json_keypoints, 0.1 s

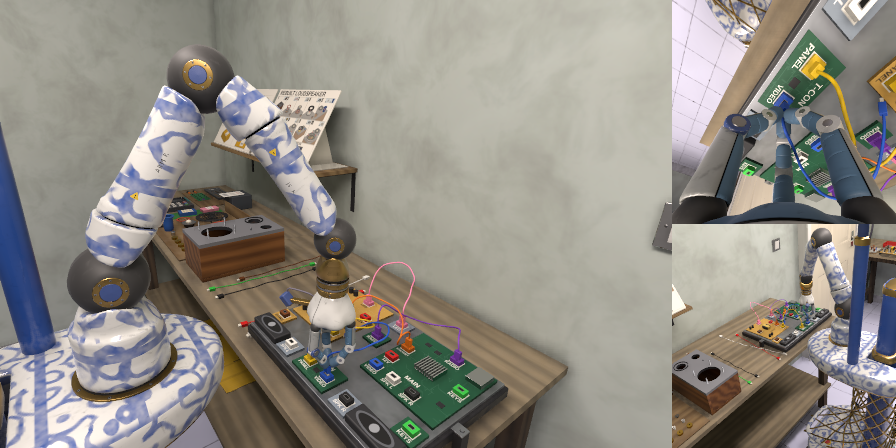R 383 -144 96, -2 1 -100, 99 12 -2, 1, tips 0 -9 147, 6 5 145, -7 4 147. Base. Camera 17 -637 588, 57 75 -33, 80 -60 2
{"arm": {"points": [385.9, -145.0, 216.4, 373.1, -144.9, 96.7, 393.6, -142.3, 96.3], "thumb": [0.0, -9.4, 147.0], "index": [5.9, 4.5, 145.3], "middle": [-7.3, 3.8, 146.6]}, "base": [0.0, 0.0, 0.000]}

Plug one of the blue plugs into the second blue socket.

{"arm": {"points": [386.1, -144.7, 210.3, 373.4, -144.8, 90.5, 393.3, -142.3, 90.1], "thumb": [0.0, -6.9, 145.9], "index": [3.9, -0.5, 145.3], "middle": [-4.8, 2.7, 145.4]}}
